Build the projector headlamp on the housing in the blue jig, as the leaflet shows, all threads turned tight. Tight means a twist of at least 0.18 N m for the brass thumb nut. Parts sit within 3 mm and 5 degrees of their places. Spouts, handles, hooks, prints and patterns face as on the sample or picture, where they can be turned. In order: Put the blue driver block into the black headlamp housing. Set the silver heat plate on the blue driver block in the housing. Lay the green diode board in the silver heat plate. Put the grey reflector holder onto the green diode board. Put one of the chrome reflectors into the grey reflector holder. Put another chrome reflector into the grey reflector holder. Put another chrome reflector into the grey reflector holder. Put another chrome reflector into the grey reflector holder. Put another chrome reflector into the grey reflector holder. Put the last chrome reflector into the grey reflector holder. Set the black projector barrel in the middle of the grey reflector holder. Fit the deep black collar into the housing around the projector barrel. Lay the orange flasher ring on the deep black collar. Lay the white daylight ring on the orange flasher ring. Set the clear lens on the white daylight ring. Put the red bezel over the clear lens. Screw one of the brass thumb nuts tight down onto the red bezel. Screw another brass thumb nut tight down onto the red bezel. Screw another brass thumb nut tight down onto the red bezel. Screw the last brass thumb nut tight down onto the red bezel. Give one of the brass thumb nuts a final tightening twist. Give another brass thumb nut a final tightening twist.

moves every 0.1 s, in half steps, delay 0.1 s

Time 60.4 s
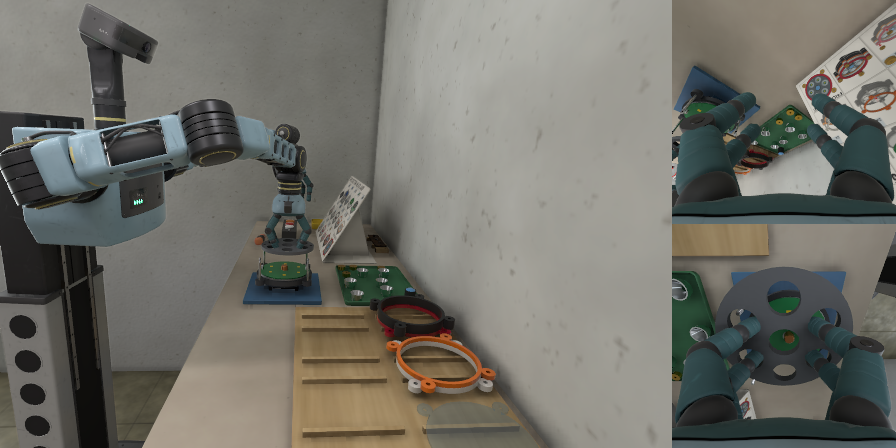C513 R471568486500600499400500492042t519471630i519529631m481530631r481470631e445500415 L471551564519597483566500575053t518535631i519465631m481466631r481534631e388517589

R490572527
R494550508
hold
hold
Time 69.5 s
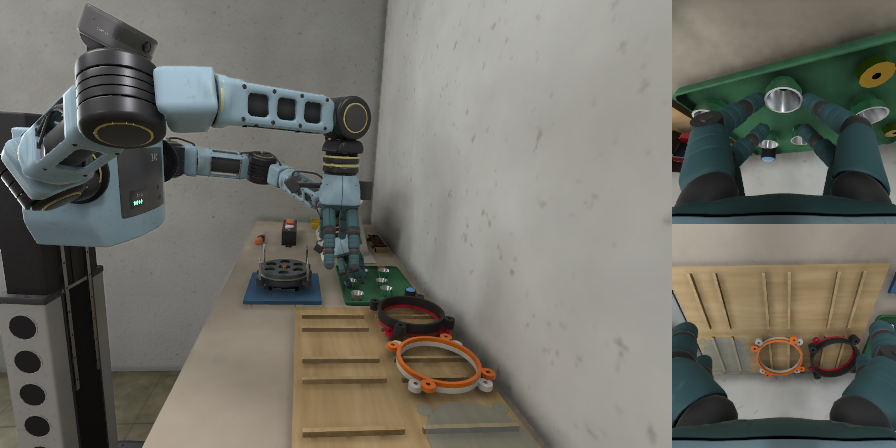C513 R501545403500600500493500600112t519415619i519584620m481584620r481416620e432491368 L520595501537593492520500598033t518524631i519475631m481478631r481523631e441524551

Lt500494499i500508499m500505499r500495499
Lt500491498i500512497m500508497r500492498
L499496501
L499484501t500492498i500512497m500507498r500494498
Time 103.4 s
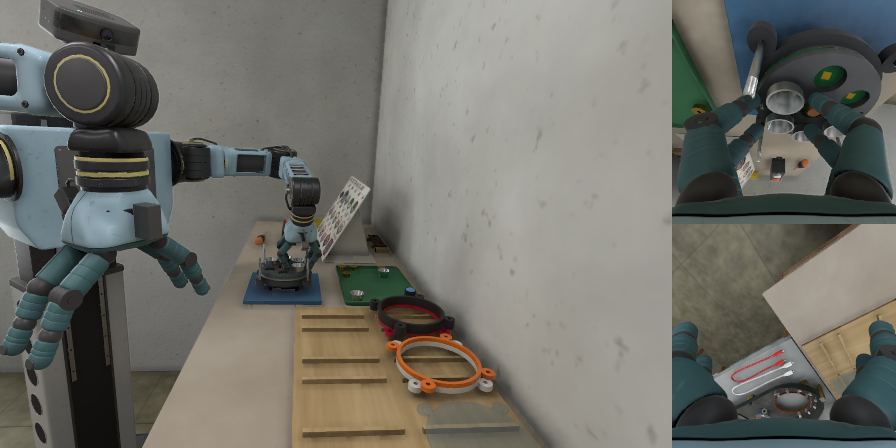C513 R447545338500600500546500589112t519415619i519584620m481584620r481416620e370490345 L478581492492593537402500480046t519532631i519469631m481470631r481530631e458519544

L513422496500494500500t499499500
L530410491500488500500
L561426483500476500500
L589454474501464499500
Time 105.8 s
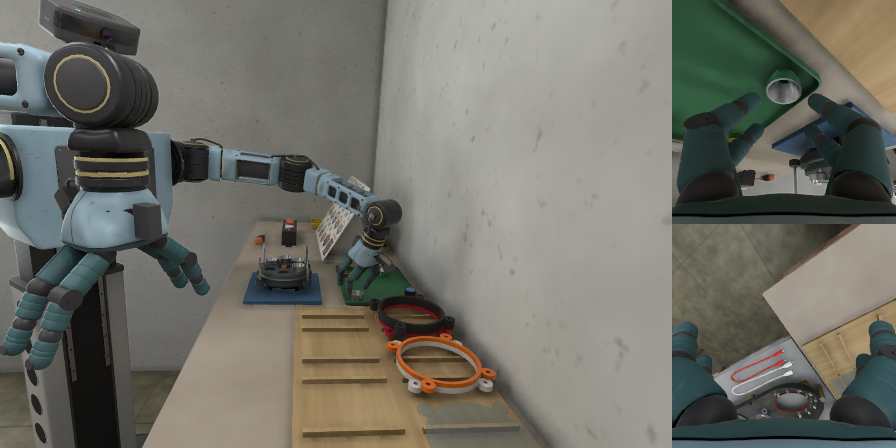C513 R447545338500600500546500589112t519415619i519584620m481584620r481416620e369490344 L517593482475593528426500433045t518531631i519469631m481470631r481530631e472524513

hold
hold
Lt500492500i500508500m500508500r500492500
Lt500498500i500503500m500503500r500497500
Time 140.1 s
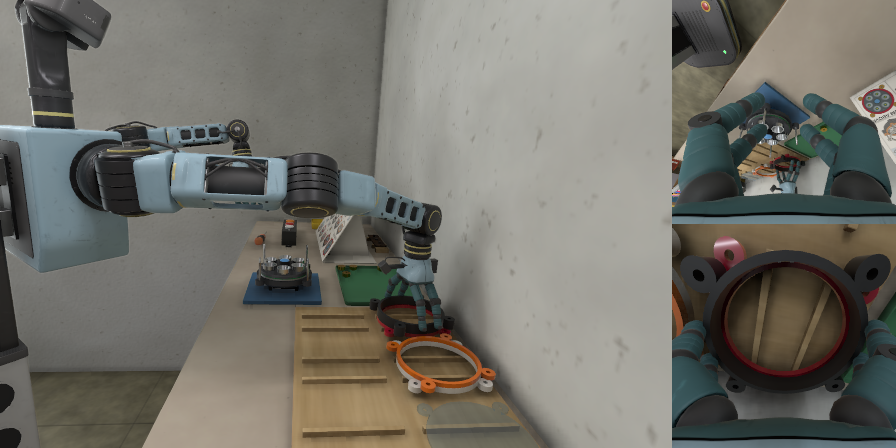C513 R548593446500600500468500595112t519421623i519581622m481581622r481421623e488518401 L435551540519597483567500574036t518526630i519474631m481474631r481526631e351508529

R493468501500498500500
R480442508500492500500i500484508
R462422518500484500500
R432418539500470500500
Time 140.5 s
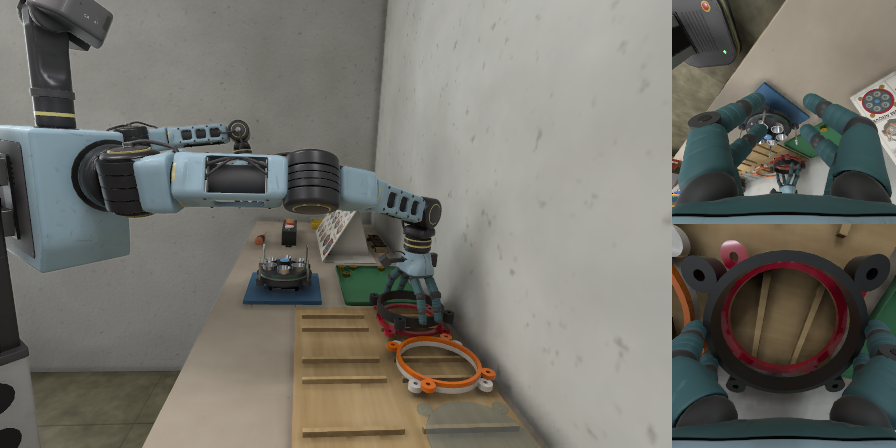C513 R546586448500600500465500594112t519421623i519581621m481581622r481421623e489514398 L436551540519597483567500574036t518526630i519474631m481474631r481526631e351508529

R404424554500456500500
R384434568500446500500e496462482
R376438573500442500500
R372442574499440501500
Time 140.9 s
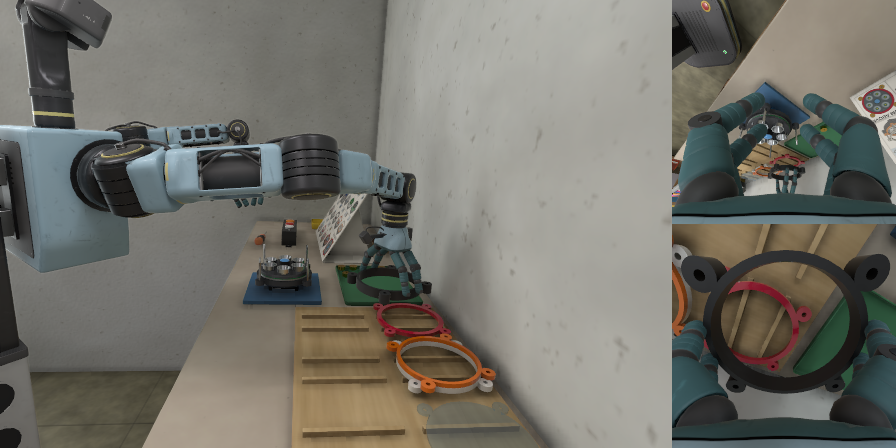C513 R530575457501600500442500582112t519421623i519581622m481581622r481421623e488508393 L435551540519597483567500574036t518526630i519474631m481474631r481526631e351508529

R370446576499438501500
R367454576500436503500
R367466579500436503500
R363480580500436503500e494478551
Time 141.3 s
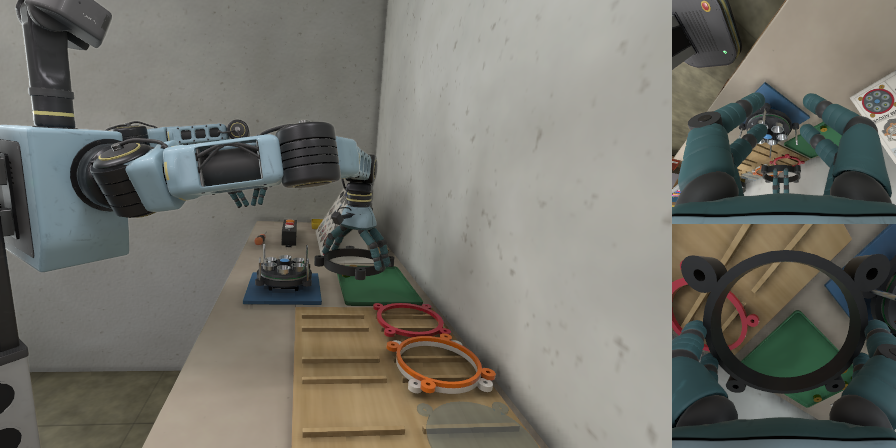C513 R513568468501600500421501561112t519421623i519581622m481581622r481421623e487505395 L435551540519597483567500574036t518526630i519474631m481474631r481526631e351508529

R363492580501434501500
R362498581501434501500t500510505m500488506r500511505
R363502580501434501500
R366504577500438503500
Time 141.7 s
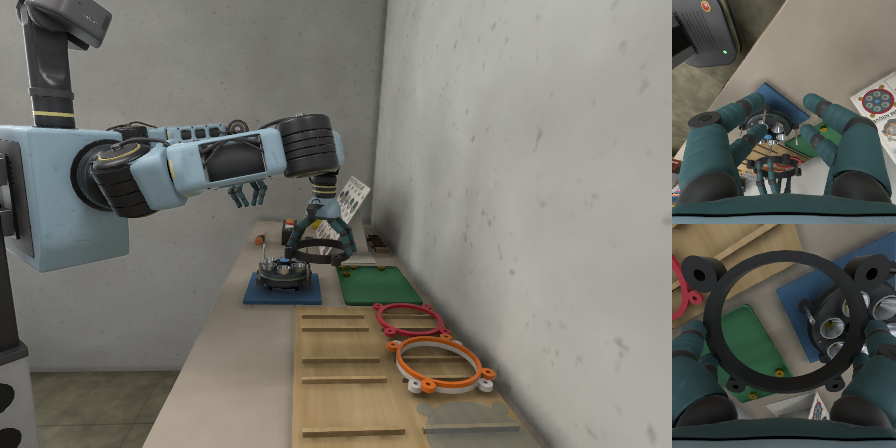C513 R489567482501600500403501525112t519421623i519581622m481581622r481421623e486501406 L435551540519597483567500574036t518526630i519474631m481474631r481526631e351508529

R376506570500442503500
R397506558500452500500
R422504545501462501500
R451502528
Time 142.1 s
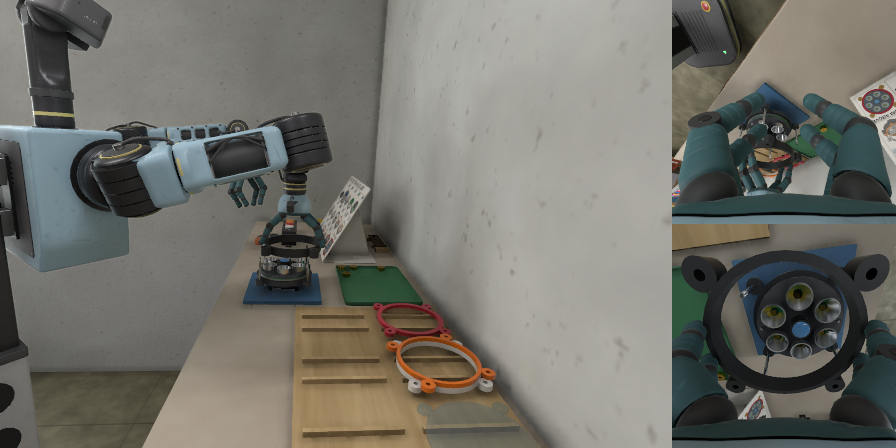C513 R474568491501600499400501500112t519421623i519581622m481581622r481421623e484501415 L435551540519597483567500574036t518526630i519474631m481474631r481526631e351508529

R474500514501488501500
hold
hold
hold
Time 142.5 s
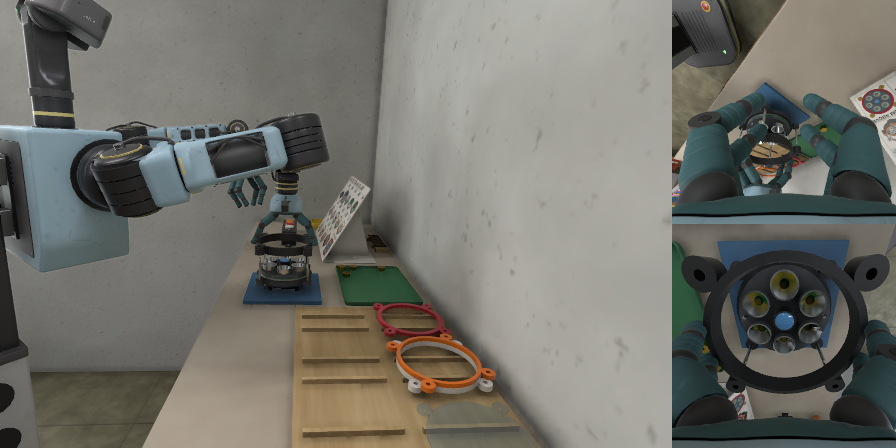C513 R469568494500600500400500492112t519421623i519581622m481581622r481421623e482501419 L435551540519597483567500574036t518526630i519474631m481474631r481526631e351508529

R497498497
hold
R499500499
R500504500
R500510500
R500514500e497500508
R499518499
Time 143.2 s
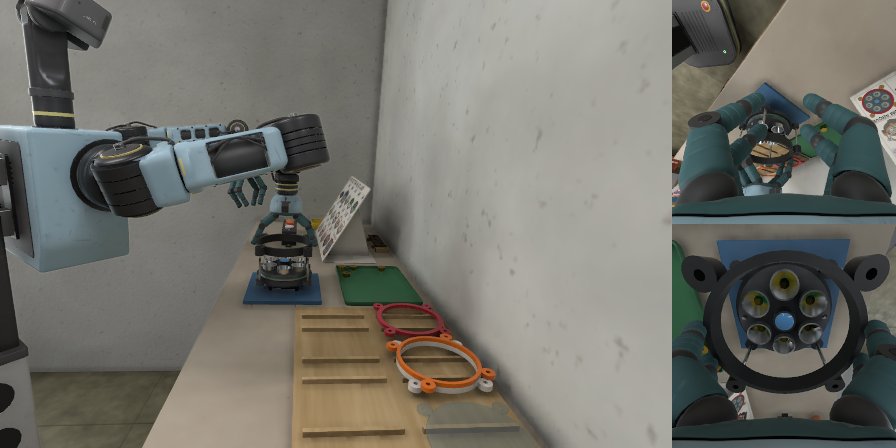C513 R469569494500600500400500492112t519421623i519581622m481581622r481421623e482501419 L435551540519597483567500574036t518526630i519474631m481474631r481526631e351508529

R499520499499500499500
R497522497
R499522499
R499528499500500500500
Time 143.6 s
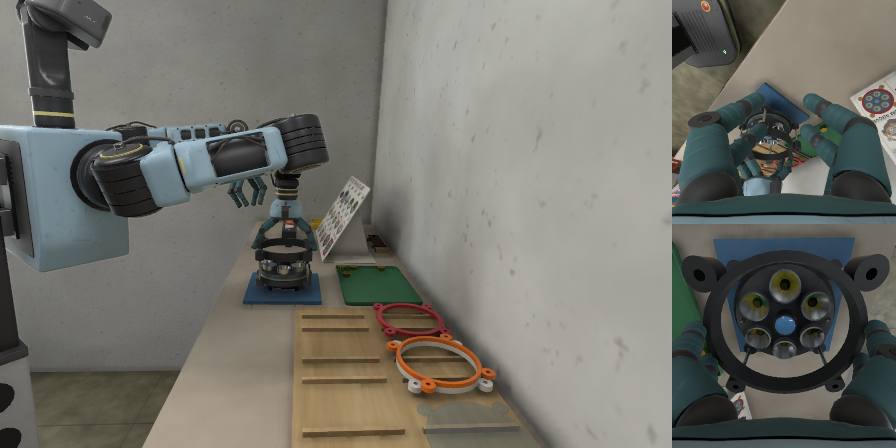C513 R469573494500600499400500492112t519421623i519581622m481581622r481421623e482502420 L435551540519597483567500574036t518526630i519474631m481474631r481526631e351508529

R499536499
R497546497
R497552497
R499548499
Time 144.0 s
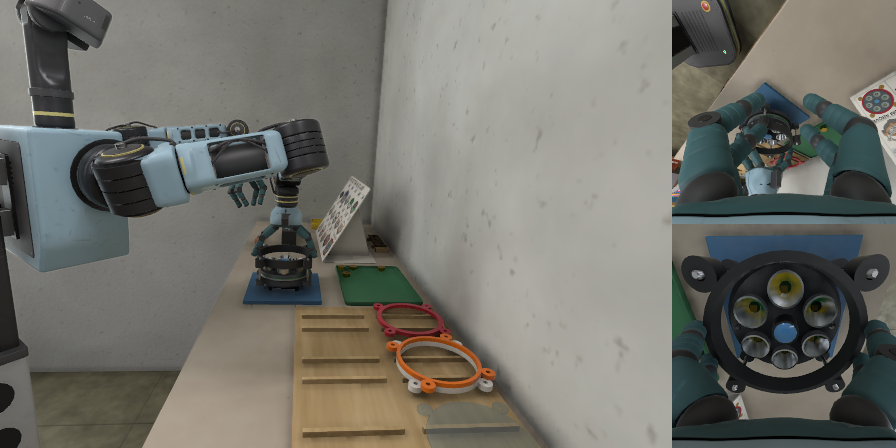C513 R469579494500600499400500492112t519421623i519581622m481581622r481421623e482505421 L435551540519597483567500574036t518526630i519474631m481474631r481526631e351508529

R499540499
R499528499t499510505i500483508r500510505
hold
hold
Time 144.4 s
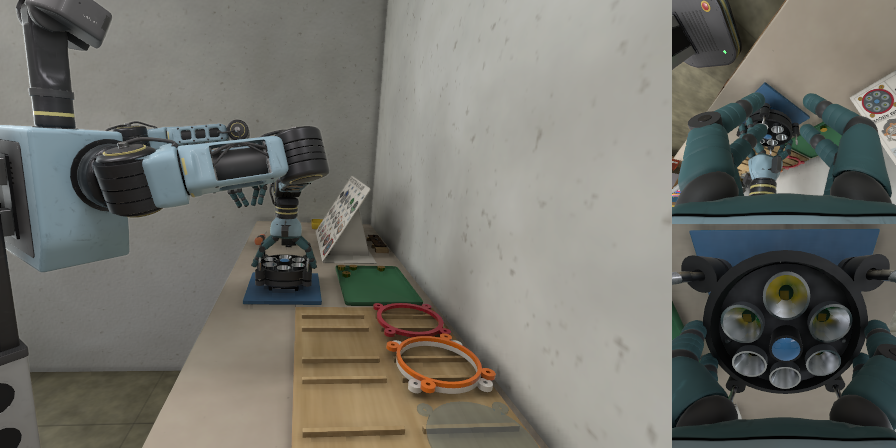C513 R470585494500600499400500492112t519421623i519581622m481581622r481421623e482507422 L435551540519597483567500574036t518526630i519474631m481474631r481526631e351508529

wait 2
Rt500508504i500487507m500491505r500507504
Rt500503501i500496502m500497501r500502501
Rt500499499i500501499m500501499r500499499 L499500499
Rt500496498i500504498m500504498r500497498
Rt500494497i500505497m500506497r500494497
Rt500490495i500508495m500509495r500491495
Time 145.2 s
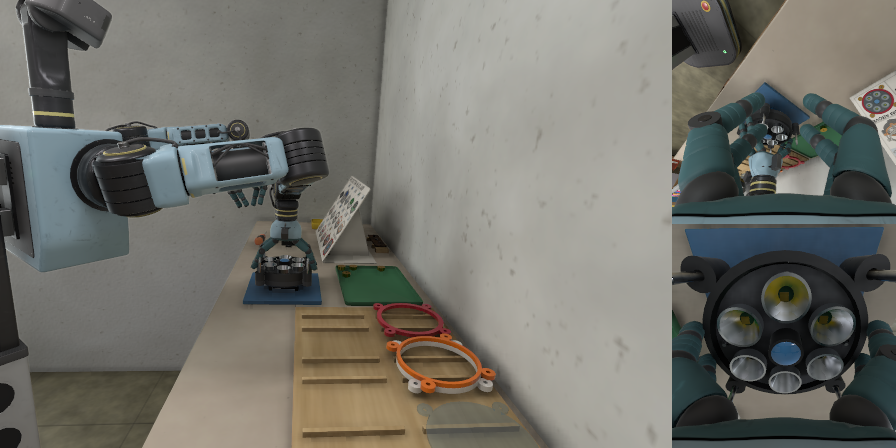C513 R470586494500600499400500492112t519418621i519584620m481584620r481419621e483507422 L435551540519597483567500574036t518526630i519474631m481474631r481526631e351508529

Rt500493496i500506497m500504497
Ri500503498 L499498499
R499496499
R499476499
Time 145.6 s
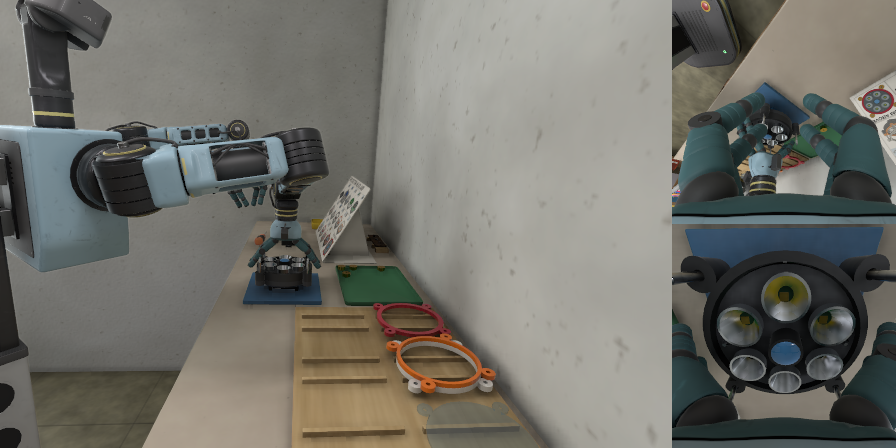C513 R469586494500600499400500492112t519410617i519590616m481590617r481411617e483507422 L435551540519597483567500574036t518526630i519474631m481474631r481526631e351508529

R499450499
R502414493m500501499
R510390482
R539402451
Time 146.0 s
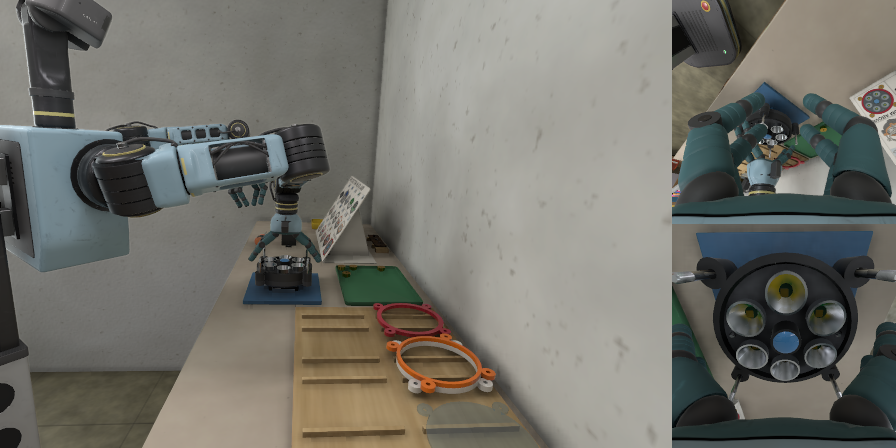C513 R470578494500600499400500492112t519410617i519589617m481588618r481410616e483503419 L436551540519597483567500574036t518526630i519474631m481474631r481526631e352508528

R569430419500498500500
R594462390e523498389
R607482377e519510379
R609494372499498501500e512518377
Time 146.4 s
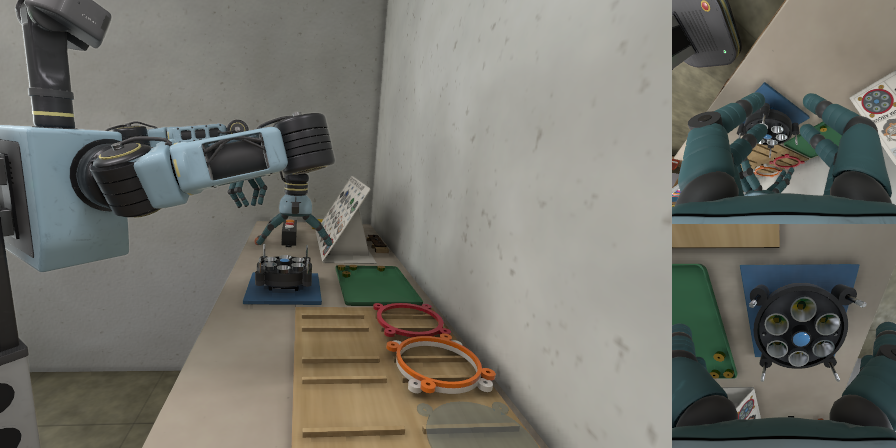C513 R478567484500600500400500491112t519410617i519589617m481588618r481410616e485501408 L435551540519597483567500574036t518526630i519474631m481474631r481526631e352508528

R609500372
R607506371497496500500
R607514371
R607526371
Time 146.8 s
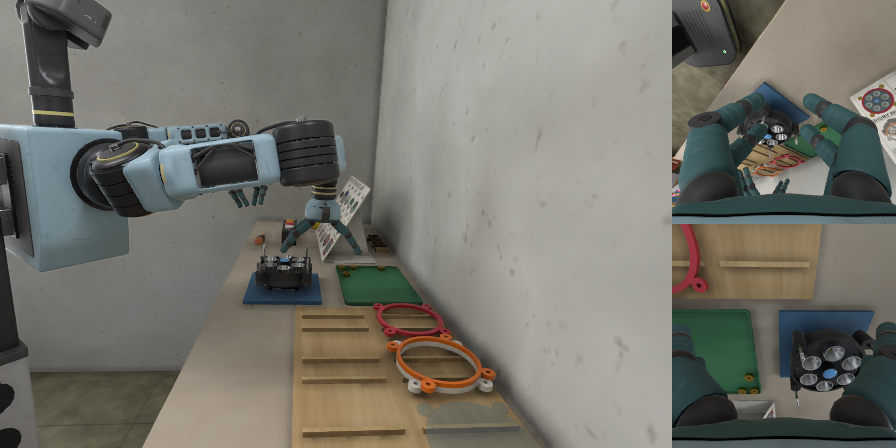C513 R496566464499600500400499490112t519410617i519589617m481588618r481410616e487505388 L436551540519597483567500574036t518526630i519474631m481474631r481526631e352508528

R608534373499498499500
R607542371
R605544373
R605546373497498497500
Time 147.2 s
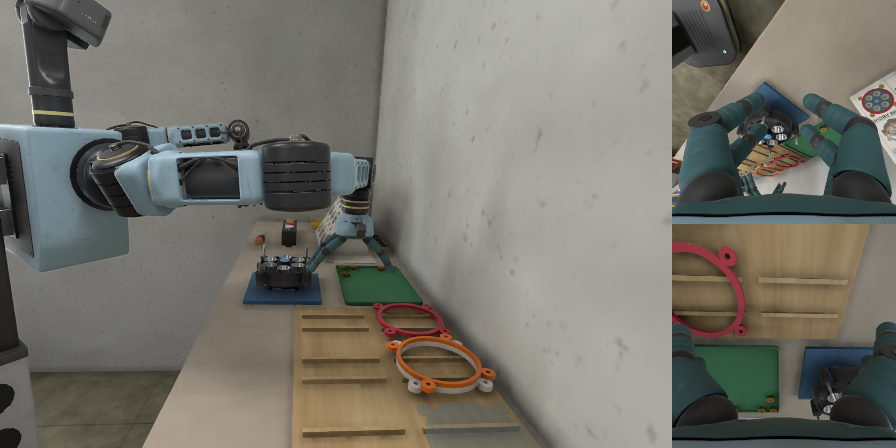C513 R514571445499600500401499489112t519410617i519589617m481588618r481410616e485512374 L436551540519597483567500574036t518526630i519474631m481474631r481526631e352508528

R605546373
R607546374497498497500
R604546374499498499500
R602544378500498497500
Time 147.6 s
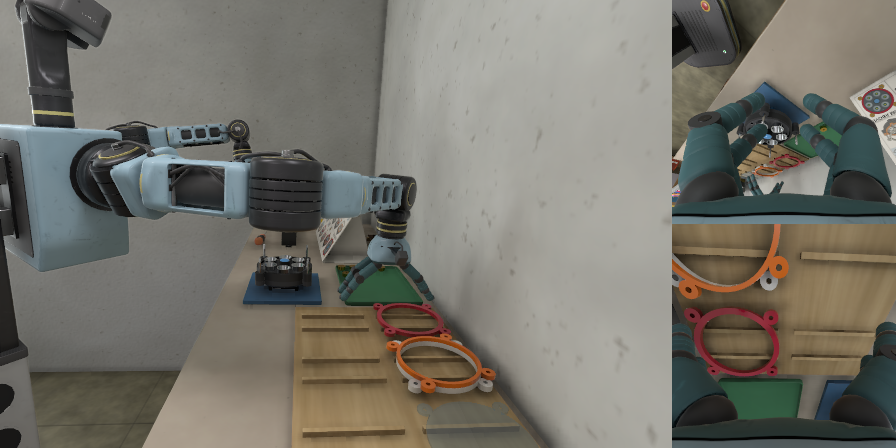C513 R531578426499600500401499488112t519410617i519589617m481588618r481410616e482516367 L436551540519597483567500574036t518526630i519474631m481474631r481526631e352508528

R597542384
R581534402499498496500
R561526425
R536514451
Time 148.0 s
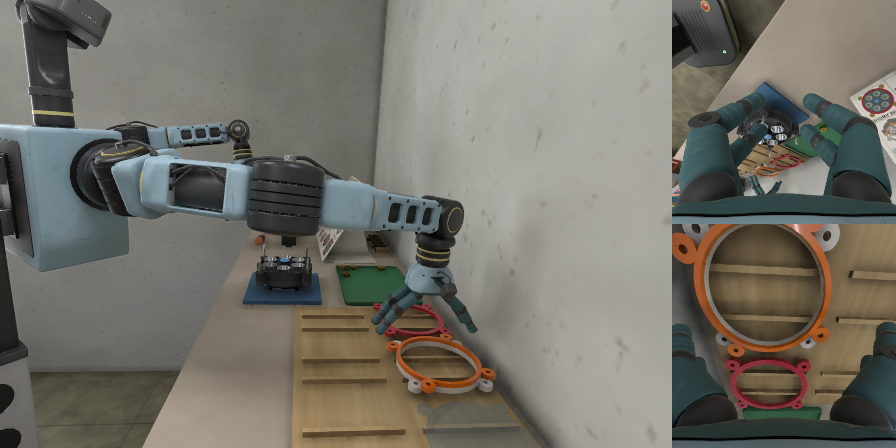C513 R546585408499600501401499487112t519410617i519589617m481588618r481410616e482517367 L436551540519597483567500574036t518526630i519474631m481474631r481526631e352508528

hold
hold
hold
hold
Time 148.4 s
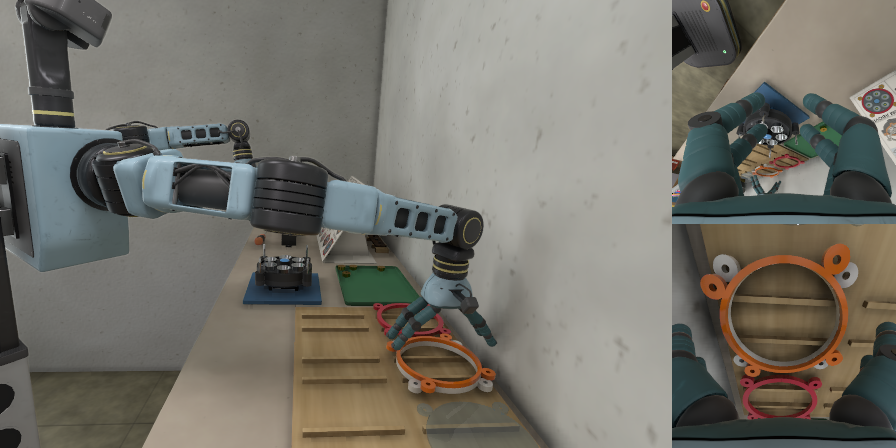C513 R551587402500600500401500486112t519410617i519589617m481588618r481410616e483518369 L436551540519597483567500574036t518526630i519474631m481474631r481526631e352508529

hold
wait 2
R497512500
R496526501
R496536501
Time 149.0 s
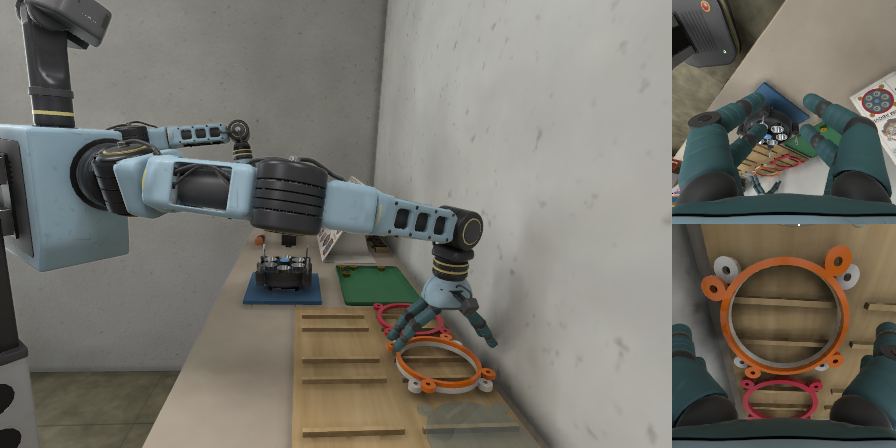C513 R551588402500600500401500486112t519410617i519589617m481588618r481410616e483518369 L436551540519597483567500574036t518526630i519474631m481474631r481526631e352508528

R496538501
R497534500
R496530499t500506504i500493504m500493504r500506504
R497520500t500512508i500487508m500487508r500512508
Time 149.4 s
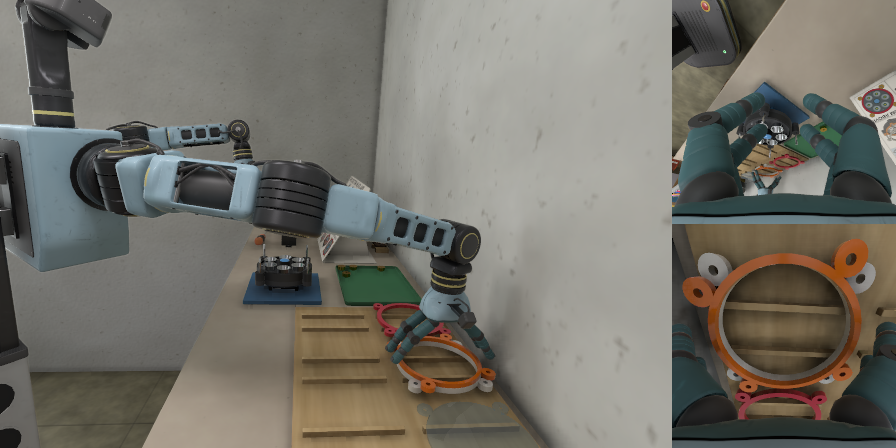C513 R551595403500600500401500486112t519411617i519588617m481587618r481411617e484519371 L436551540519597483567500574036t518526630i519474631m481474631r481526631e352508528

Rt500512507i500487508m500487508r500512507
Rt500510506i500490506m500496502r500511506
Rt500497498i500499500m500499500r500498498
Rt500500499i500493504m500492504r500503502
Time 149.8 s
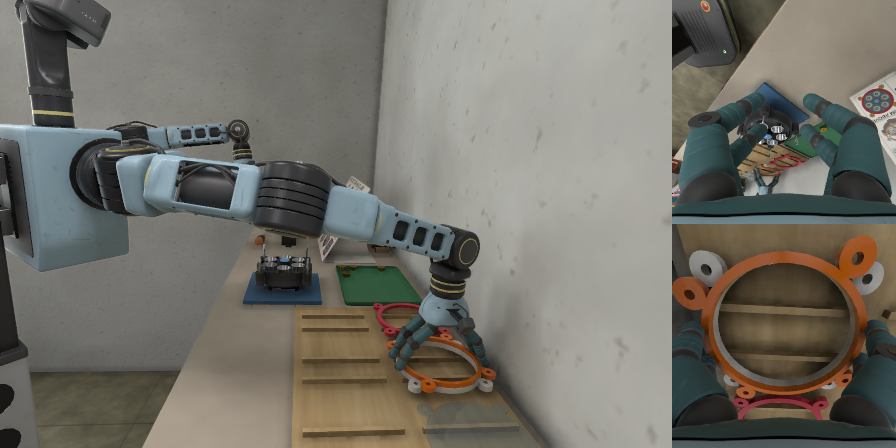C513 R551596403500600500401500486112t519419622i519581622m481582621r481419622e484519372 L435551540519597483567500574036t518526630i519474631m481474631r481526631e352508528

Rt500504502i500487507m500485508r500508505
Rt500508504i500486507m500485508r500512507
R496498499
R496484499i500489505m500488505
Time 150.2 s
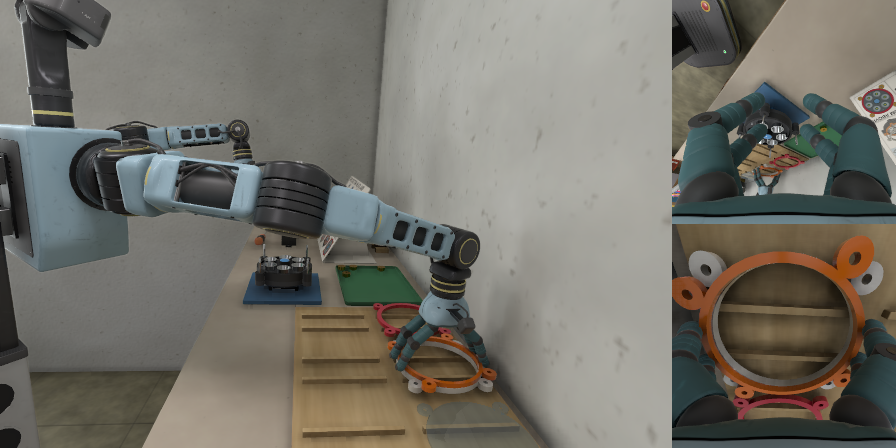C513 R551596403500600500401500486112t519418621i519579623m481579623r481418622e484519372 L435551540519597483567500574036t518526630i519474631m481474631r481526631e352508528

R496464501
R487434513r500512506
R471412528500502500500
R444414557500504500500
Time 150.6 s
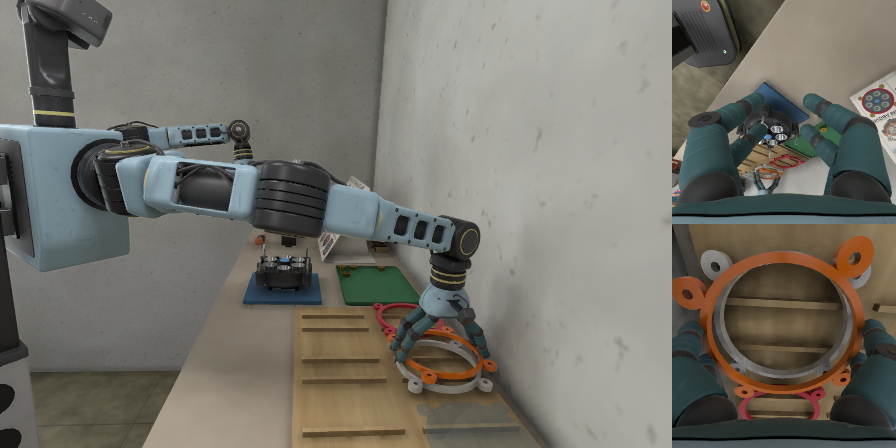C513 R550588404500600500401500487112t519419622i519579623m481578623r481418622e483518368 L436551540519597483567500574036t518526630i519474631m481474631r481526631e352508529

R419428586500506500500
R401444607500508500500
R394454617500508500500
R388458620501510501500
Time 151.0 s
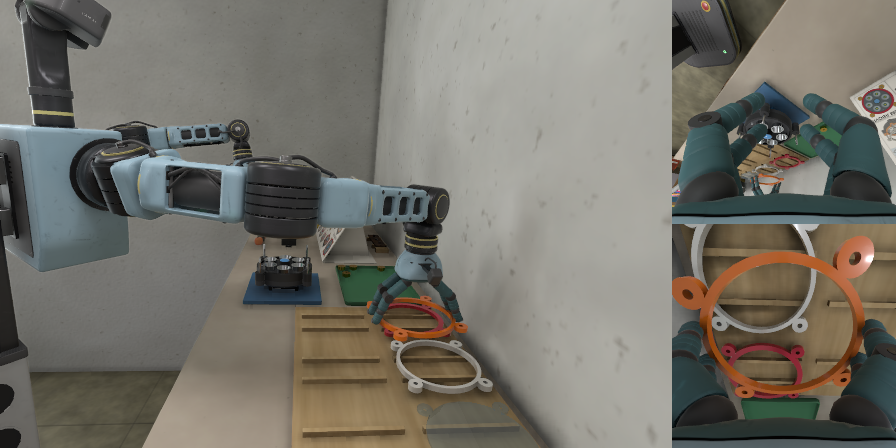C513 R539579417501600500401501490112t519419622i519579623m481579623r481418622e482517365 L436551540519597483567500574036t518526630i519474631m481474631r481526631e352508528

R388458620501510501500t499508505i500490505e512480530 Le503500497
R386460621500510503500
R386460621500508503500
R386462621500508503500
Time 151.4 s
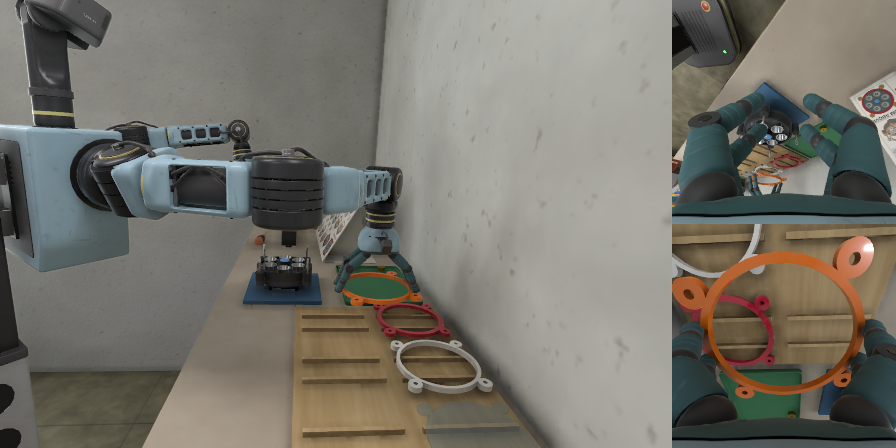C513 R520572438501600500400501496112t518419622i519579623m481579623r481419622e484514370 L436551540519597483567500574036t518526630i519474631m481474631r481526631e352508528

R386464621500508503500
R385468623501510501500e520460587
R384476624501510501500
R382484623501508501500
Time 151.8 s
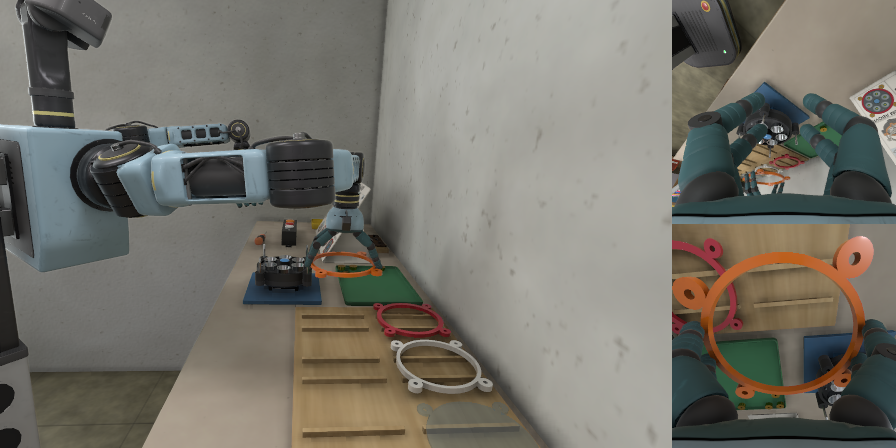C513 R503567457501600499400501501112t518419622i519579623m481579623r481419622e487509382 L436551540519597483567500574036t518526630i519474631m481474631r481526631e352508528

R384492624501508501500
R382498626501508501500
R382502626501510501500i500491504m500488506e490474630
R386504621501510501500e481480630
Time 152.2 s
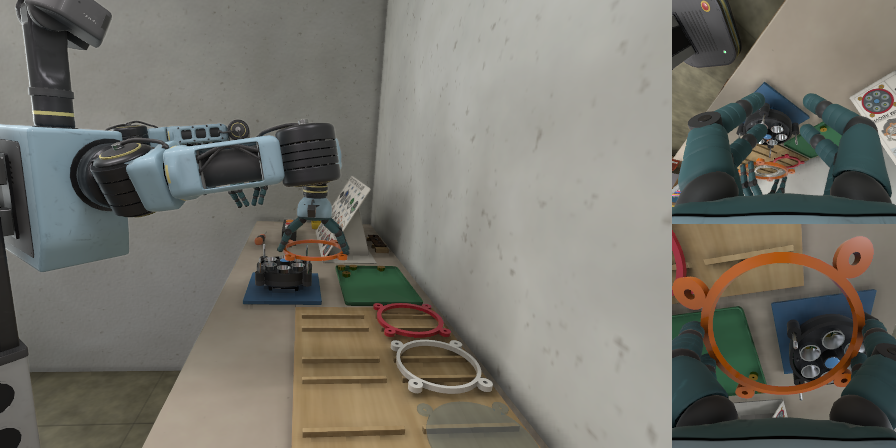C513 R485566477501600499400501506112t518419622i519579623m481579623r481419622e487504401 L436551540519597483567500574036t518526630i519474631m481474631r481526631e352508528

R394510612501508501500e473482624
R417522586501506501500e476498599
R441532557e482508570
R466530531e491512537
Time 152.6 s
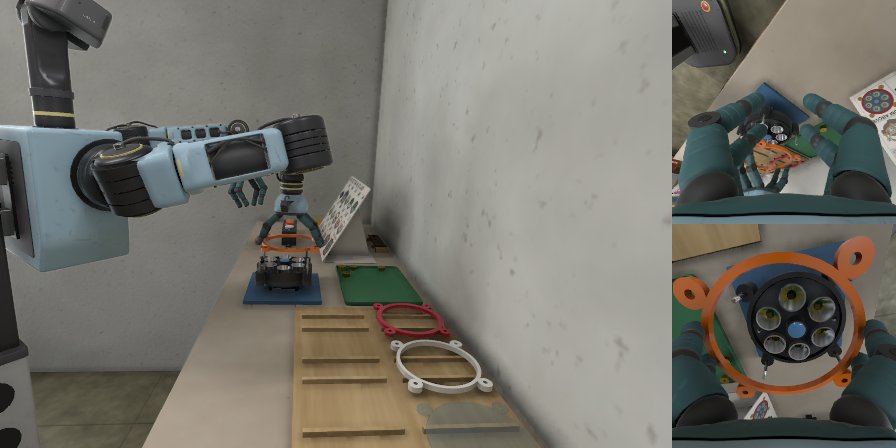C513 R471569492501600499400501510112t518419622i519580622m481579622r481419622e483502417 L435551540519597483567500574036t518526630i519474631m481474631r481526631e352508528

Re495508518
hold
hold
hold
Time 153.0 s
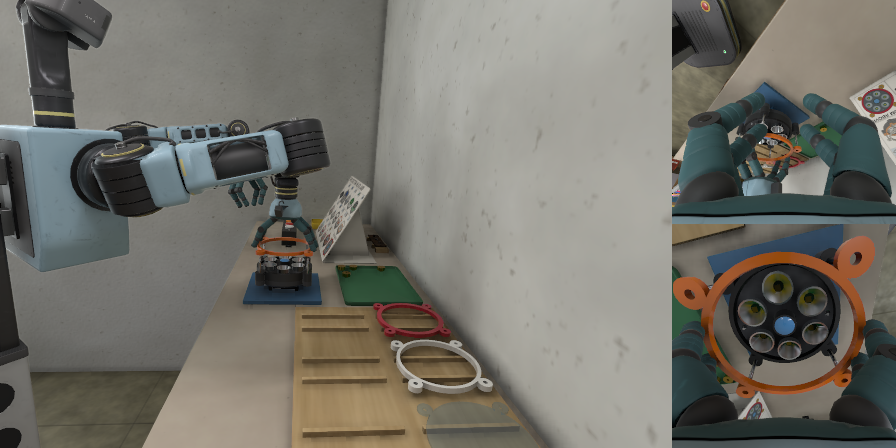C513 R469572494500600500401500510112t518419622i519580622m481579622r481419622e483503419 L436551540519597483567500574036t518526630i519474631m481474631r481526631e352508528

hold
hold
hold
R500500497
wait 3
R499502499
R496506499
R496512499
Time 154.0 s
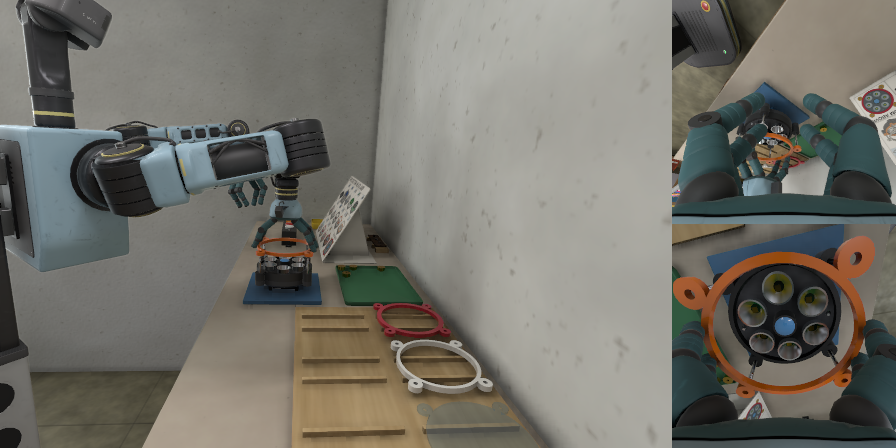C513 R469572494500600500401500510112t518419622i519580622m481579622r481419622e483503419 L436551540519597483567500574036t518526630i519474631m481474631r481526631e352508528

R496516499
R497520497
R499520499
R499522499
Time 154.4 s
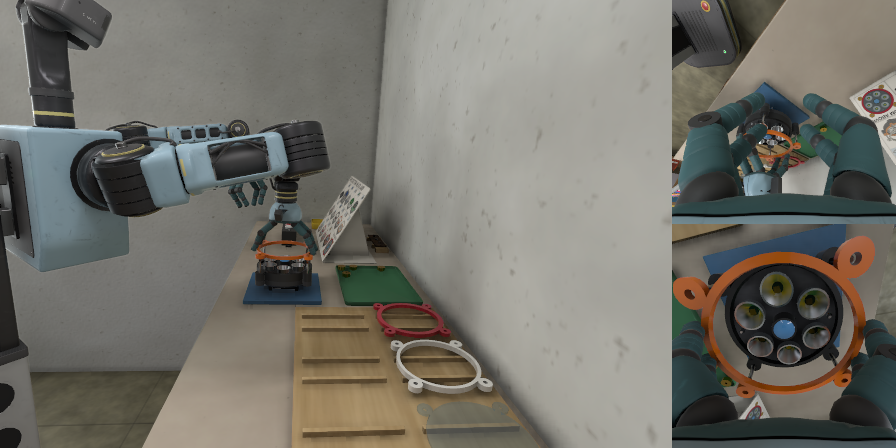C513 R469575494500600500401500510112t518419622i519580622m481579622r481419622e483504420 L435551540519597483567500574036t518526630i519474631m481474631r481526631e352508528

R499522499
R499528499t500507504m500486507
R499534499
R499536499
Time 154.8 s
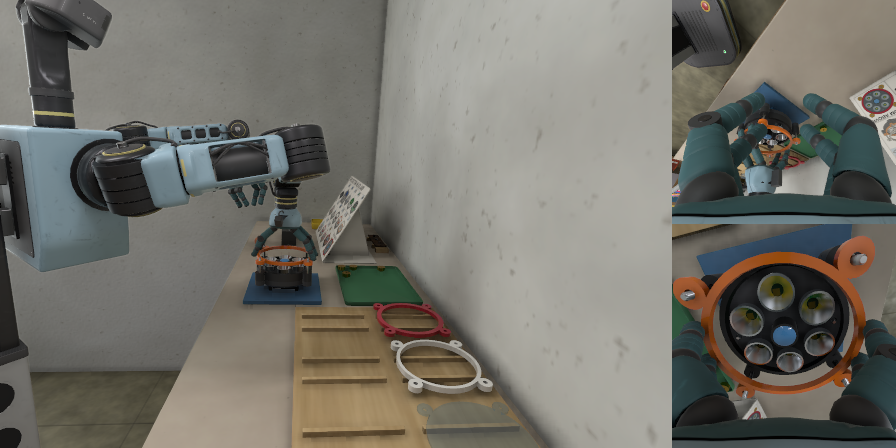C513 R469579493500600500401500510112t518419622i519580622m481579622r481419622e483506420 L435551540519597483567500574036t518526630i519474631m481474631r481526631e352508528

R497530497
R497520497
hold
hold
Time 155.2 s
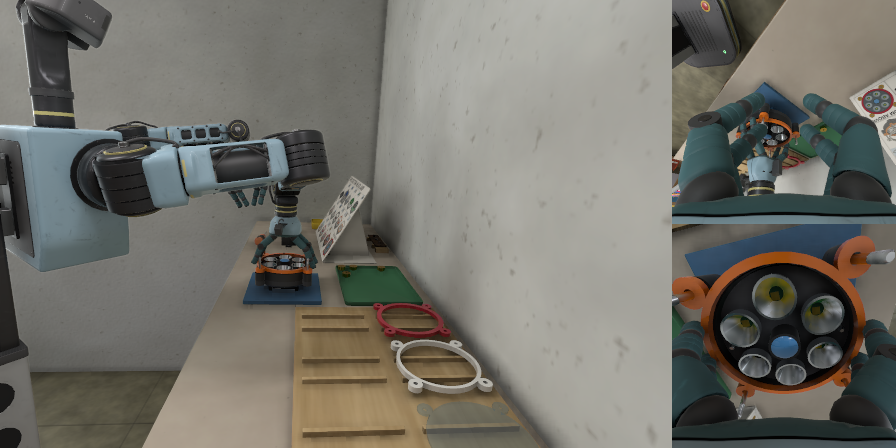C513 R469584493500600500401500510112t519419622i519579622m481579623r481419622e483508421 L436551540519597483567500574036t518526630i519474631m481474631r481526631e352508528

R499500499
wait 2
Rt500506503i500493504m500490505r500508505
Rt500502501i500498501m500497502r500503502
Rt500499499i500501499m500501499r500499499
Rt500497498i500504498m500503498r500497498
Rt500495496i500506497m500505497r500495496
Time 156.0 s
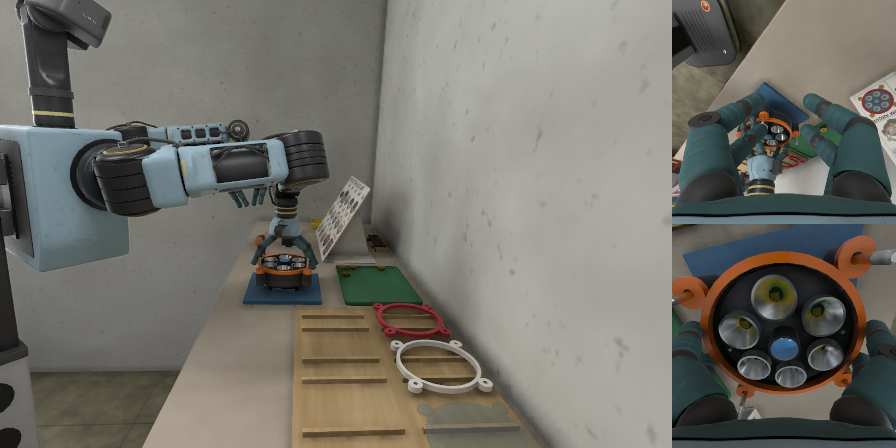C513 R469584493500600500401500510112t519418621i519581621m481581622r481418621e483508421 L435551540519597483567500574036t518526630i519474631m481474631r481526631e352508528

Rt500490493i500511493m500511493r500490493
Rt500493495i500506496m500508495r500493496
Rt500495497m500505497r500496497
R497496497
